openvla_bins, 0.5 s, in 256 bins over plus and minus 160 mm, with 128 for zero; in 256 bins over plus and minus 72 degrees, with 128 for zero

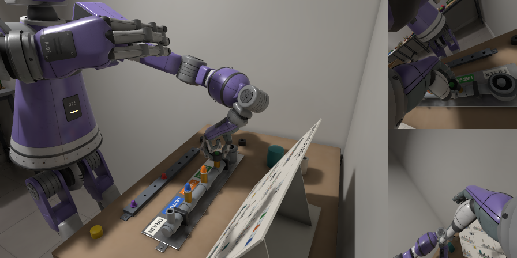R -99 -137 404, 52 -15 84, 83 -13 -54, 96, tips 15 -12 123, 21 106 124, 4 106 125, -13 107 122. L 76 85 809, 4 91 41, 99 1 -13, 25, tips 15 -27 124, 23 -67 125, 6 -66 125, -10 -43 56. Base. Camera 1356, -4 -91 -42

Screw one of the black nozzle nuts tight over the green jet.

128 128 128 128 128 128 255 128 128 128 128 128 128 128 128 128 128 128 128 128 128 129 125 60 97 84 127 142 131 129 118 129 129 119 130 128 128 128 128 128 128
